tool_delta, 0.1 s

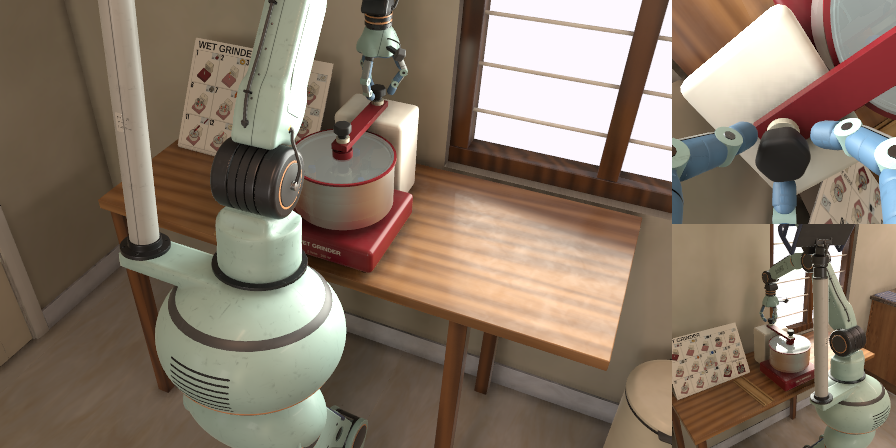R 83 696 1414, 1 100 0, -100 1 4, 43, tips 0 -29 146, 26 15 146, -25 15 146. Base. Camera 979, -1 61 79, 100 2 0

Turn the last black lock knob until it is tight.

R500500500500500444498t500502500i498499500m501499500 B500500500
